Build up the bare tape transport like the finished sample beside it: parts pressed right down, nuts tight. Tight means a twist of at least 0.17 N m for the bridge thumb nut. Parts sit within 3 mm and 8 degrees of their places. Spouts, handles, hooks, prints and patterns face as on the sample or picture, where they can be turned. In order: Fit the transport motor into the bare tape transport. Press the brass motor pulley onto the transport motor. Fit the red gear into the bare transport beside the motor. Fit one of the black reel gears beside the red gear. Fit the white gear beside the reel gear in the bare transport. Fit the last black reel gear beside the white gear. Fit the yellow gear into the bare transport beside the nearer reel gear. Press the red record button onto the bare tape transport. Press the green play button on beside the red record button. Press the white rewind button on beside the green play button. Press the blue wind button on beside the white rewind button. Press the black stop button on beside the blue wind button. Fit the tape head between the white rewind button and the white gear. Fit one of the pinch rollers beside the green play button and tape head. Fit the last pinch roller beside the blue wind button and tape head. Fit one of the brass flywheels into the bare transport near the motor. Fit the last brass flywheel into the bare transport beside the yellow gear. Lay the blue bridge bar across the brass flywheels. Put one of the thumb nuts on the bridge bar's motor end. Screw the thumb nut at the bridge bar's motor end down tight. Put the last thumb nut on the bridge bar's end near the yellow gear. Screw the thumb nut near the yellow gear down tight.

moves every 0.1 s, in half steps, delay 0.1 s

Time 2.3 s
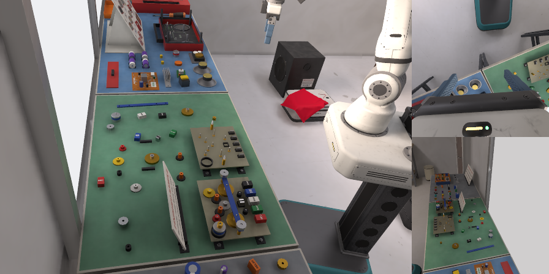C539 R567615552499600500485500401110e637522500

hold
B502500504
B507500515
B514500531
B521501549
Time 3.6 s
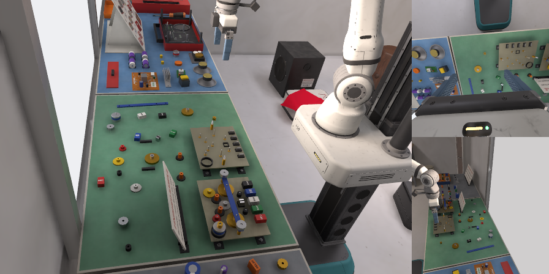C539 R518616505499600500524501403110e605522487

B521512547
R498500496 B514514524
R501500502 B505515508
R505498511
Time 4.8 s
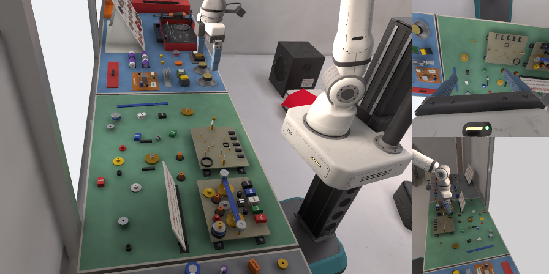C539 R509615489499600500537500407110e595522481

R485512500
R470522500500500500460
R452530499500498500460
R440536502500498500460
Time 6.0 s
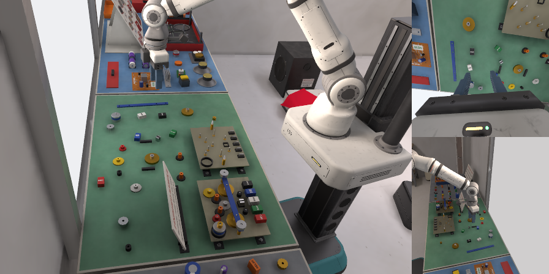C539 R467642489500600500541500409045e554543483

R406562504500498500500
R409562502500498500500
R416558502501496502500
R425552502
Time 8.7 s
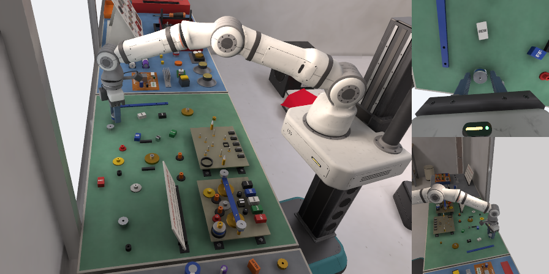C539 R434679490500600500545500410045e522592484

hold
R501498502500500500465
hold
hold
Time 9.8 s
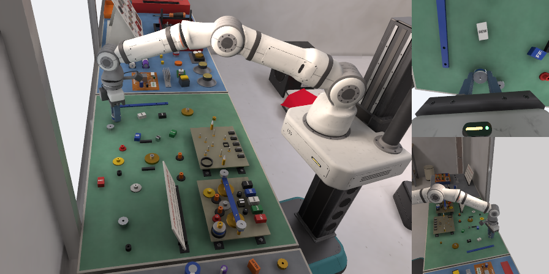C539 R434679490500600500545500410030e522592484

R510476493
R525464482
R543456473500498500500
R561456460
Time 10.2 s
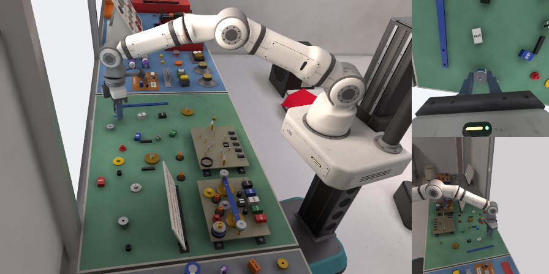C539 R438674488500600500545500411030e524586483

R576464449500496500500
R584480443
R588492442499496498500
R590498441499496498500
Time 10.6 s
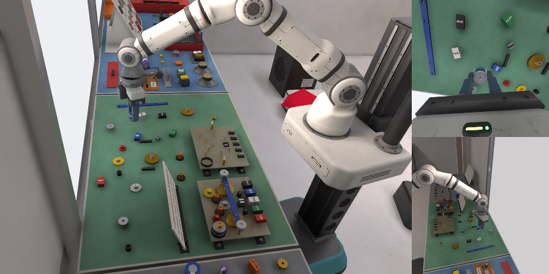C539 R454668477499600500547500412030e534565478

R590498441500496500500
R591498438500496500500
R589498439499496498500
R588500442499494498500
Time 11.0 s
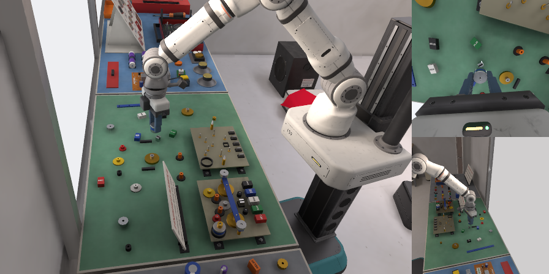C539 R474668464499600500550501413030e545551471

R588500442
R590498441499496498500
R590498441499496498500
R588500442500496500500
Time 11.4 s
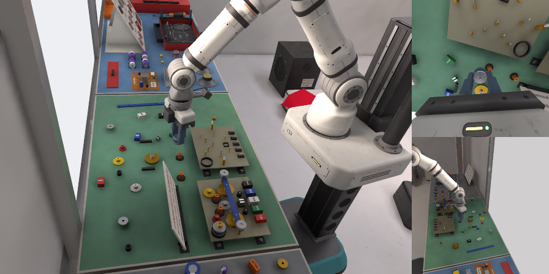C539 R493668451500600500553500415030e555543465

R584500443500496500500
R572498451499496498500
R558500462
R539504474500498500500
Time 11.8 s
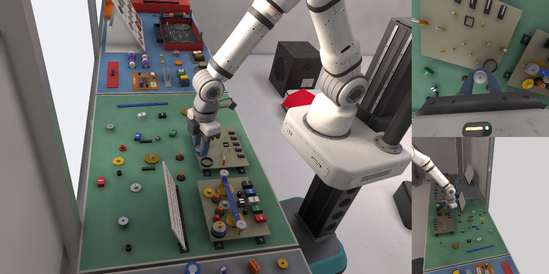C539 R510668439500600500555500417030e565537459

R521506484
R510506493
R502506499
R500504500
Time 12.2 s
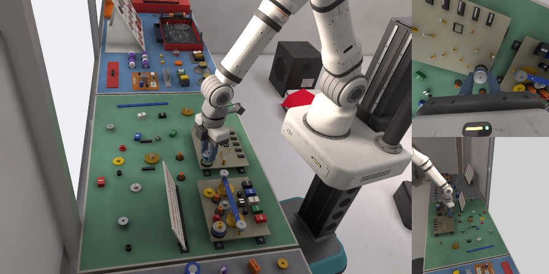C539 R515669436500600500556500417030e567536457

hold
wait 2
R500500500
R498502496
R498504496
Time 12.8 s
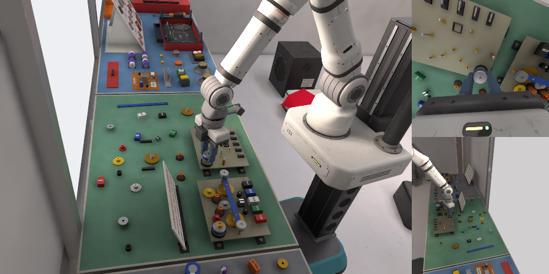C539 R515670436500600500556500417030e567536457

hold
R500502500
R500504500
R500506500
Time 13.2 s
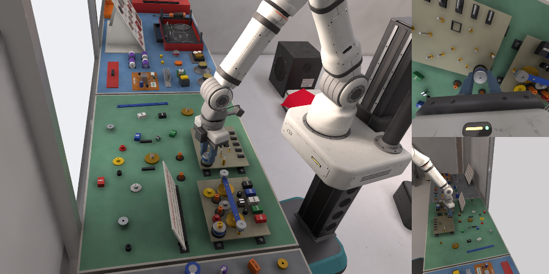C539 R515671436499600500556500417030e566537457

R500508500
R500508500
R500510500
R500506500
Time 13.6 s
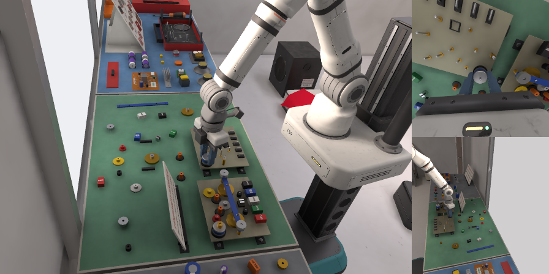C539 R514672436500600500556500417030e565537456

hold
hold
R500508500
R500514500
R500518500
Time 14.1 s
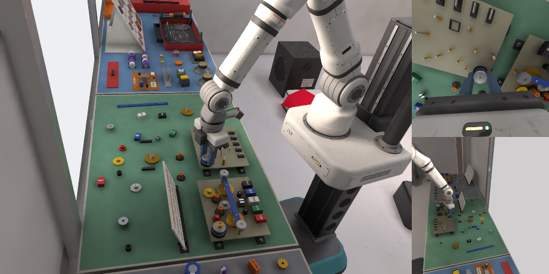C539 R514673436499600500556500417030e564538456

R500522500
hold
hold
R500514500
R500508500
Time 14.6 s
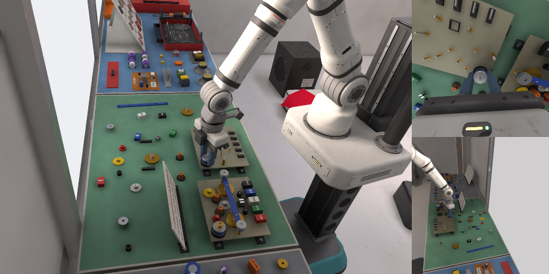C539 R515673436499600500556500417030e564538456

R500504500
R500502500500500500510
R500502500500500500509
hold
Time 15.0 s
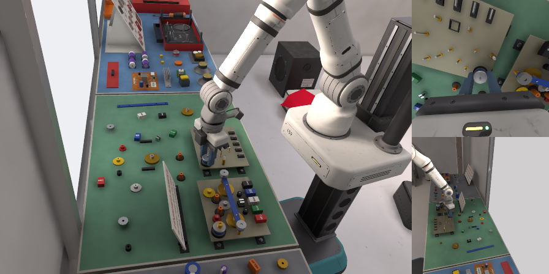C539 R515673436500600500556500417030e564538456

R500500500
hold
hold
hold
R500490500
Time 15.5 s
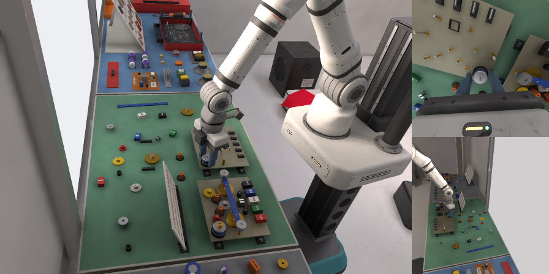C539 R514673436500600500556500417039e564538456

R501478502
R502466504
R502462510499500498488
R502464525
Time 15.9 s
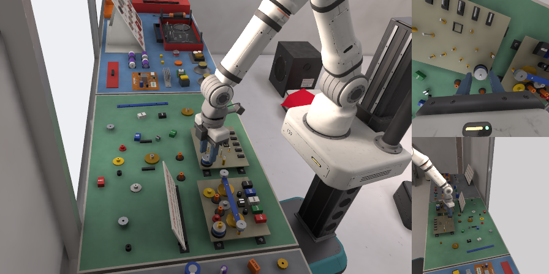C539 R515668436500600500556500417039e567536457

R505472541
R510486563
R511496580
R512500593
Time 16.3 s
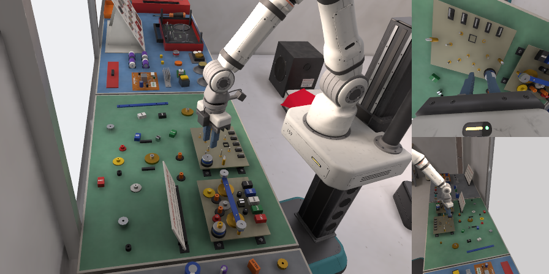C539 R516663447500600499556499417027e572532463

R513500599
R514500601
R514500601
R514500601
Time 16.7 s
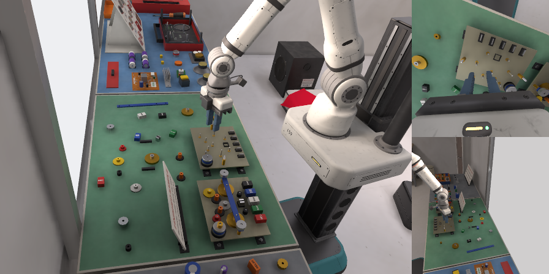C539 R518663469500600499556499417027e574530473

R514500601
R512502597
R512508593
R510520578
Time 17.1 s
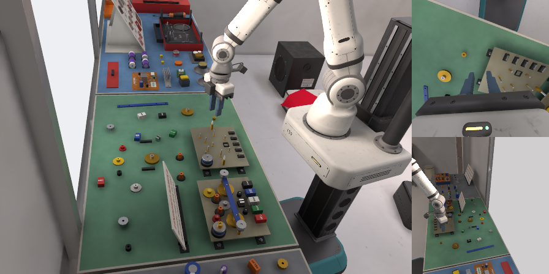C539 R521663491500600499556500417027e575529483

R508530562
R504538540
R503540523500500500500
R500532511
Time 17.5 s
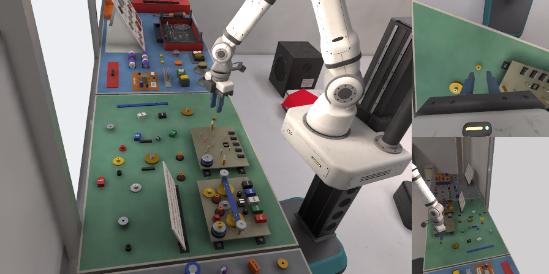C539 R523670502500600500556500417027e571532490

R499522503
R500512500
hold
hold
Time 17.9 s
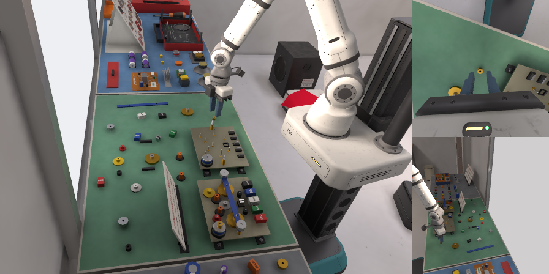C539 R523675503500600500556500417027e567534492

hold
R500504500
R500512500
R502518499
R503522501
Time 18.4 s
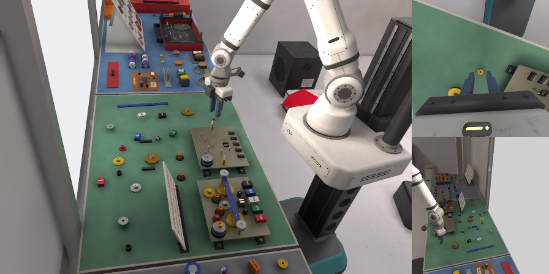C539 R523675503500600500556500417027e566535492

R501522502
R500518500
R500512500
R500508500
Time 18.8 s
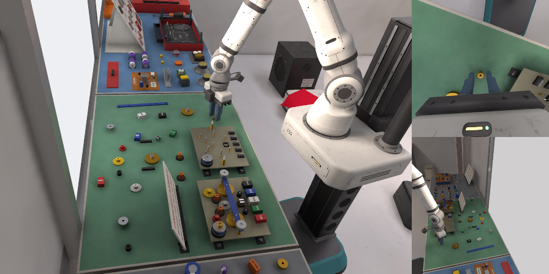C539 R523680504500600500556500417027e562538493

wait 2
R500498500500500500473
hold
R500500500
hold
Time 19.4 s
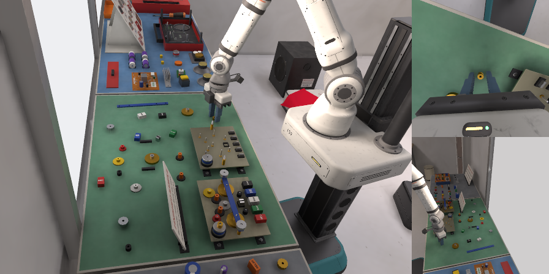C539 R523681504500600500556500417027e561538493

hold
hold
hold
hold
hold
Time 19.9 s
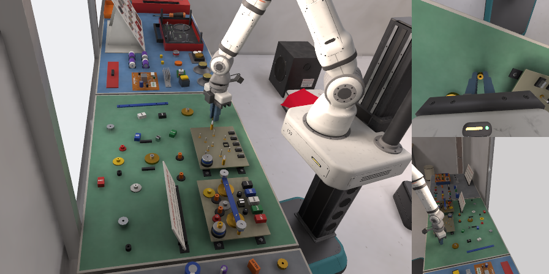C539 R523681504500600500556500417012e561538493

hold
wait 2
R500488500
R500476496
R498460486
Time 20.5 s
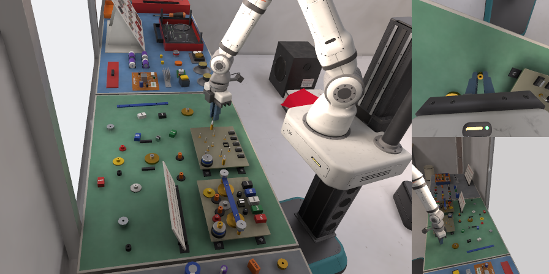C539 R523680503500600500556500417012e562538493

R497448473
R494440450
R493438429
R489446411
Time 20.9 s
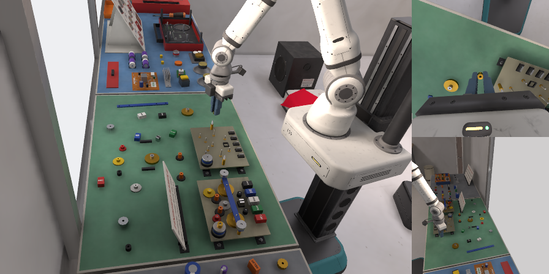C539 R522668495500600500556500417012e570532488

R486458399500500500500
R485476395
R485490395
R485500395
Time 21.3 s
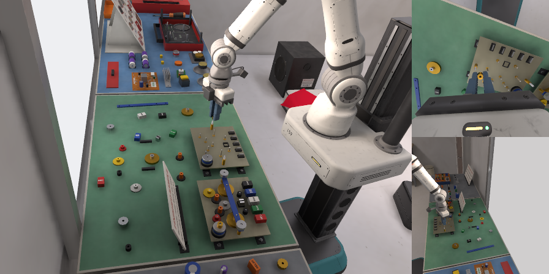C539 R519660473500600500556500417012e577528477

R485504395
R485508395
R486512399
R488514412
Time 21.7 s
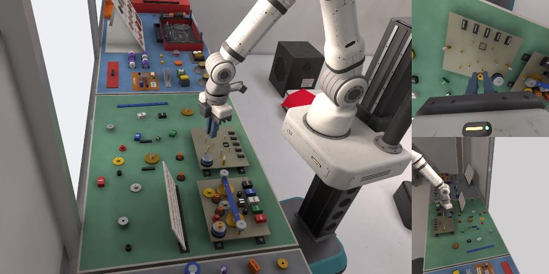C539 R516661450500600500556500417012e574530467

R490514428
R493514453
R495512474
R497508488
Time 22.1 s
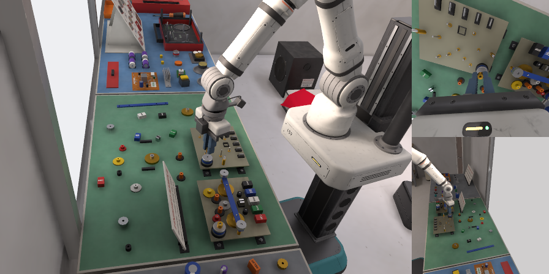C539 R515664437500600500556500417012e570533459

R500504496
R500502500
hold
hold
hold
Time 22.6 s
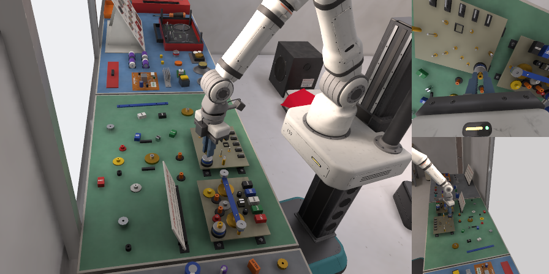C539 R514665436500600499556500417012e569534458

R501502502
R501504502
R501506502
R500508500
R500508500
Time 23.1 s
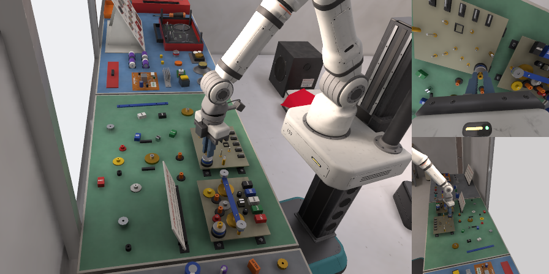C539 R515666436500600499556500417012e569534458

R500508500
R500510500
R500514500
R500512500
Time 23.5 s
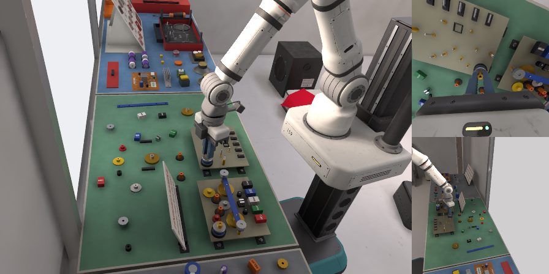C539 R515668436500600499556500417012e568535458

hold
hold
hold
R498506501
hold
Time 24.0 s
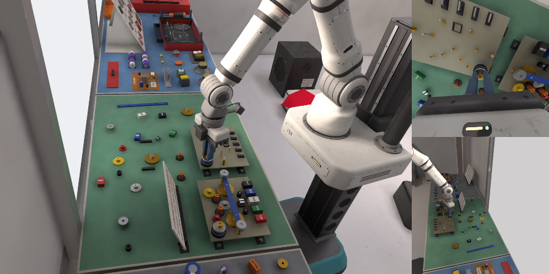C539 R515669436500600499556499417012e567536457

R498508501
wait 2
R498506501
R498504501
R498502501
R498502501501500502510
R498502501501500502509
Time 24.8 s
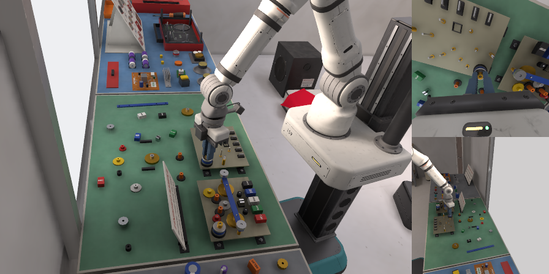C539 R515669436500600499556499417012e567536457

hold
hold
hold
hold
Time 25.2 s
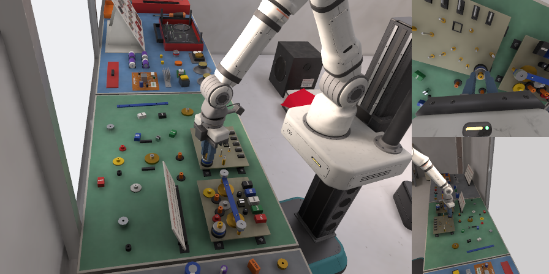C539 R514669436499600500556500417021e567536457

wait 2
R501490502
R498480501
R486470504
R473468508502500499504
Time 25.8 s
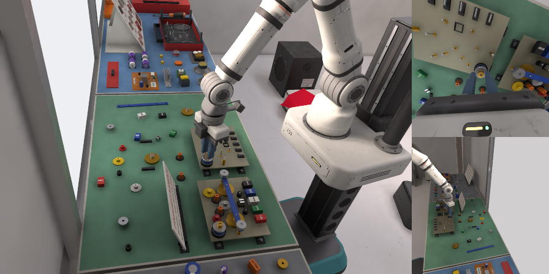C539 R514666436499600499556500417021e568535458

R448476512
R427488517
R407496523
R399500524
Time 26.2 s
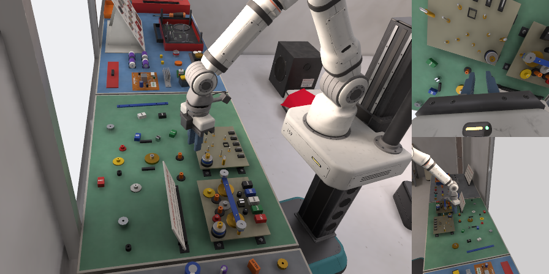C539 R501662439500600500556500417025e565536460

R395502524
R395504524
R395510524
R395516524
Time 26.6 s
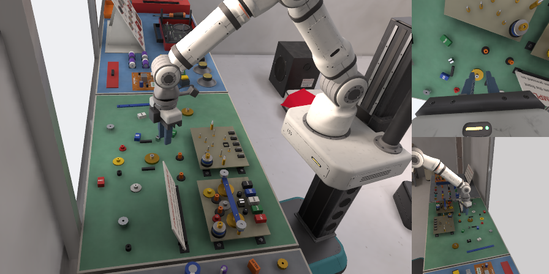C539 R478662444500600500556500417025e552546461

R397524523
R399528524
R411530521
R427530517
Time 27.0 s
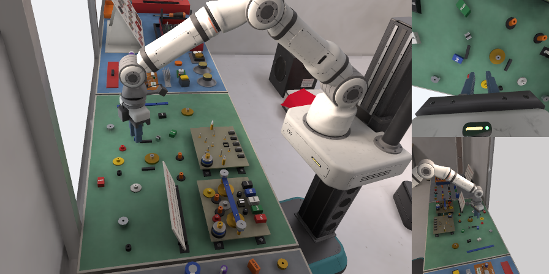C539 R456668450500600500556500417025e538561463

R452528510
R473524508
R490516502
R498510501
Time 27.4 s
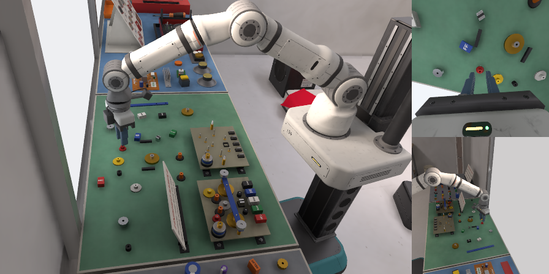C539 R447673452500600500556500417025e530574464

hold
hold
hold
R500504500
R500510500
